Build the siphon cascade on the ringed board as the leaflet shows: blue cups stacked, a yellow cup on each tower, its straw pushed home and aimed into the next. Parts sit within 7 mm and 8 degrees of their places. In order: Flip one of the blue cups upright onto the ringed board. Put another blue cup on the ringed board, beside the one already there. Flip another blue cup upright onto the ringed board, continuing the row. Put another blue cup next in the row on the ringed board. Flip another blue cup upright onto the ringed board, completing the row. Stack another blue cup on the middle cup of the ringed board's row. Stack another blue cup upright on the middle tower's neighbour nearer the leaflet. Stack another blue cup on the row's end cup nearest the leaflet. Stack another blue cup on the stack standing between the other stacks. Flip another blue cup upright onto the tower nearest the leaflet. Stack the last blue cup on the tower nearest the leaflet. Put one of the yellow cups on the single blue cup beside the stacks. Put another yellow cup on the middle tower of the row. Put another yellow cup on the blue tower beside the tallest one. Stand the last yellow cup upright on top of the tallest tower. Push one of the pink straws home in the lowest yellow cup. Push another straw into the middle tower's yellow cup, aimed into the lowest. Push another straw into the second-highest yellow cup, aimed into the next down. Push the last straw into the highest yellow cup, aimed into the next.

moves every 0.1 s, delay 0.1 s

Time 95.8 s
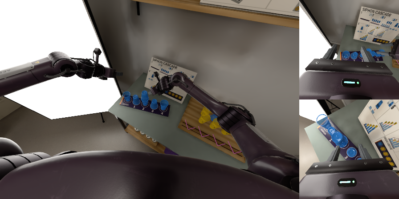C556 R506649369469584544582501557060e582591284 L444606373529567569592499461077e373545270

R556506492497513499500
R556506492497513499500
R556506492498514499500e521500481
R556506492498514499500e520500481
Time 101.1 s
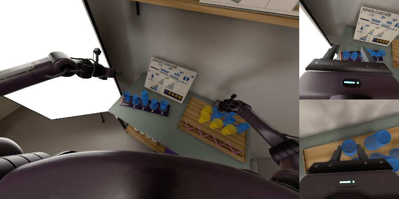C556 R642681354537582544577500436048e612589254 L444605374529567569592499461077e373545271

R500499498
hold
hold
hold
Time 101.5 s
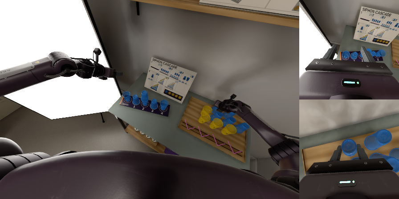C556 R642681353537582544577500436048e612589253 L444606374529567569592499461077e373545271

R500496499 L505501497501502498500
R500492499 L512503496501504496500
R499483499 L522506495502507492500
R497476500501500502500 L532509493504511488500
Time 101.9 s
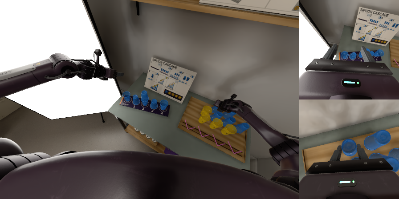C556 R642680353537582543577500436048e612589253 L446606373533565568591497459077e373545270

R487469508508500510500 L539511491504513485500e505506509
R474465516515500518500 L544511489504514484500
R465467517518500524500 L546510489505515484500
R459470515519500527500 L546510488505515484500
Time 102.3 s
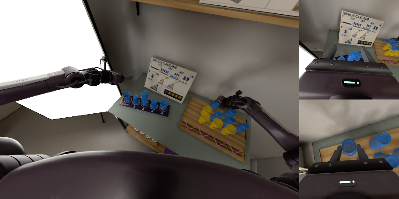C556 R636667357525581553575518437048e617584248 L463611370557552563580482442077e374548274

R454473509518499529500 L546510488505514484500
R449477501516498529500e501505479 L546510487505514484500
R446479494514497529500 L545509487504514484500
R445481489512496529500 L545509487504514484500
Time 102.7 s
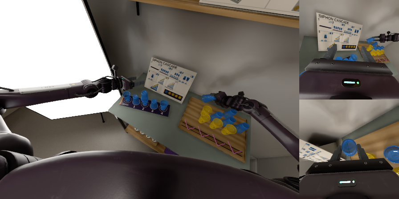C556 R616656362492568573558562448048e619584238 L483616365580532551559470425077e380556283

R445482487510496528500 L545509486505514484500e531528527
R444483485509495528500 L544509486505514485500
R445483484508494528500 L543508487504514485500
R446482483507492529500 L541508487504513485500
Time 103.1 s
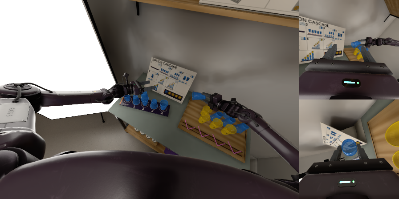C556 R592648357463546581528588462048e618586229 L504620360594508533533464413077e393568294

R446480483506490530500 L540508486504512486500
R449479483505490529500 L539507486504512487500
R455480484504489527500 L536505486503510488500
R462483485503488525500 L531503487502508490500
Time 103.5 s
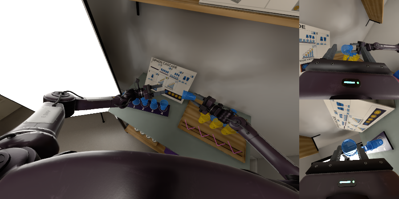C556 R569639350438517577490595472048e613594225 L522624354598486513507465407077e412585298

R473486489502491518500 L522502490502506493500
R482491492501494511500 L514501493501504496500
R491495496501497505500 L505499496501501498500
hold
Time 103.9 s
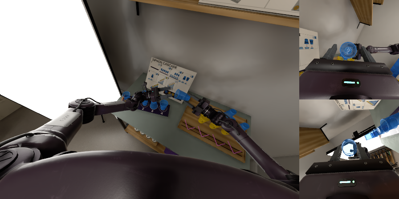C556 R557634345427495568467590472048e608600226 L533625350597475503494467406077e425594297

hold
R499499499500500500500 L499499499
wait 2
R498499499
R497499499 L498498500
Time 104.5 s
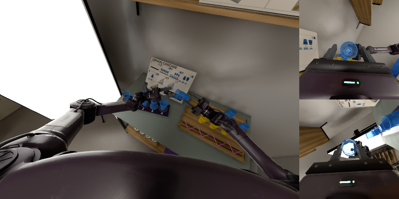C556 R556634345426494567466590472048e608600226 L533625350597474503494468405077e425595297

hold
L498499499
hold
hold
L503500498500501499500
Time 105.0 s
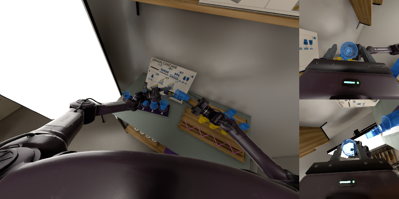C556 R556634345426494567466590472048e608600226 L533625350597474503494468405077e425594297

L508501497
L514503496
L517505495500501500500
L516504495
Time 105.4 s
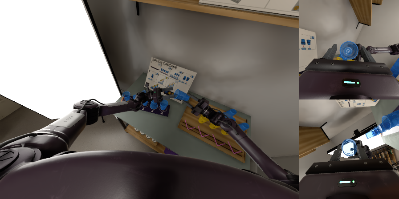C556 R556634345426494567466590472048e608600226 L537626350596474502493468406077e429596297

L512503496
L507502497
L503500498
hold
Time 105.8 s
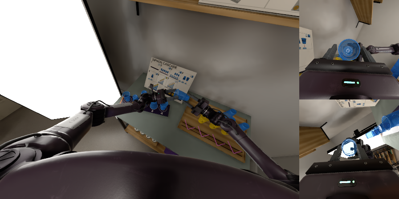C556 R556634345426494567466590472048e608600226 L543628348596474501492468406077e435598296

L499499499
L499499499501500500497
L499499499501500500496
hold
hold
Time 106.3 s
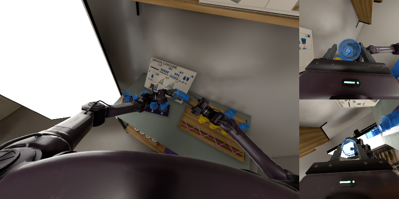C556 R556634345426494567466590472048e608600226 L543628348596474501492468405077e436598296

hold
L498499498500500500497
hold
L499499499500500500497
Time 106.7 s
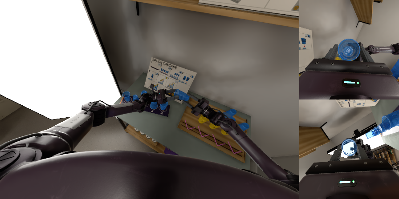C556 R556634345426494567466590472048e608600226 L543628348597474501492468405070e435598296

hold
hold
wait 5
R499499499500500500512
hold
